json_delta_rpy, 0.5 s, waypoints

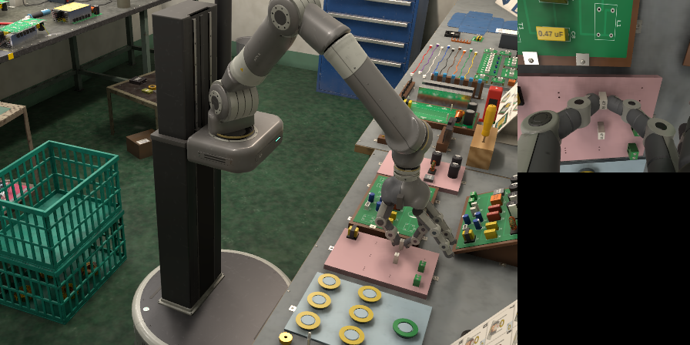R 625 -178 47, 10 0 -99, 99 1 10, 5, tips 0 -16 175, 30 112 167, 0 12 178, -30 115 164. Base. Camera 777 -1396 881, -36 79 -49, 90 43 3

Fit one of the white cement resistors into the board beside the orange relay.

{"arm": {"position": {"x": -25.2, "y": 54.5, "z": 44.8}, "rotation": {"roll": 0.0, "pitch": 0.6, "yaw": 21.1}, "grip": 0.00, "thumb": {"thumb_x": 0.0, "thumb_y": 8.6, "thumb_z": -2.8}, "index": {"index_x": 0.0, "index_y": -10.3, "index_z": 6.2}, "middle": {"middle_x": 0.0, "middle_y": -11.6, "middle_z": -5.0}, "ring": {"ring_x": 0.0, "ring_y": -15.5, "ring_z": 9.3}}}
